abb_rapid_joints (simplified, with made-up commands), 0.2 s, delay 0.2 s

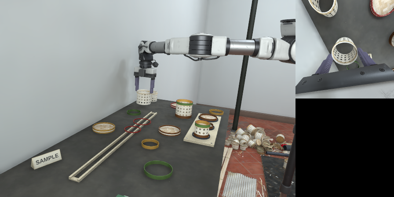R joints -27 90 95 65 89 86 57, 882 -64 95, 0 0 -100, -100 9 0, 77. Torso joints 610. Base. Camera 434 1045 357, 35 -90 -25, -93 -37 5
MoveAbsJ [-26.6,89.6,94.7,64.9,88.6,85.6,57.0], v10, fine, tool0;
g_MoveTo 77.0;
Set_torso [610.3];
Set_base [0.0,0.0,0.0];

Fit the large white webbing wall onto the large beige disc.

MoveAbsJ [-40.1,93.1,91.3,90.7,86.9,88.3,44.6], v600, fine, tool0;
g_MoveTo 73.5;
Set_torso [612.9];
Set_base [0.0,0.1,0.0];
